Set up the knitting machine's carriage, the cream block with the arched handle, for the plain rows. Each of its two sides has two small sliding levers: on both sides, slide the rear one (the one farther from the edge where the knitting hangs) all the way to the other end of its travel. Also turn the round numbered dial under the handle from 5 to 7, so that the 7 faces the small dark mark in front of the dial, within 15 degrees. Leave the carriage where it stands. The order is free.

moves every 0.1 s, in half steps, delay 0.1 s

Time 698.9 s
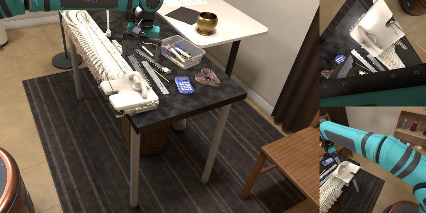C541 R489648491492600496400492503110

hold
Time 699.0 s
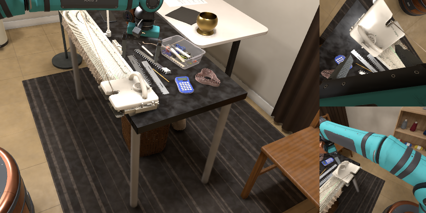C541 R489648490492600496400492503110

done
